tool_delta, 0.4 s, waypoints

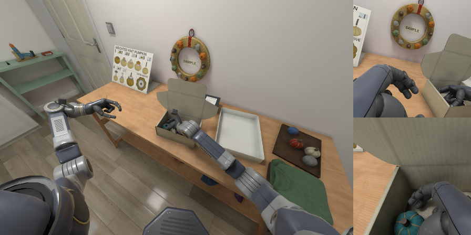R -57 561 471, -75 64 17, 37 20 91, 66, tips 15 6 124, 24 87 125, 7 88 125, -10 40 66, -21 39 59. L -314 424 446, 85 50 -19, -34 23 -91, 35, tips 15 -22 124, 24 -71 125, 6 -72 125, -10 -40 66, -21 -39 60. Base. Camera 1398, 0 72 70, 100 0 0

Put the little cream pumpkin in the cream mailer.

R549485448500500500502t500499500i500501500m500500500r500500500l500500500 L500500500500500500501t500500500i500500500r500500500l500500501 B500500500
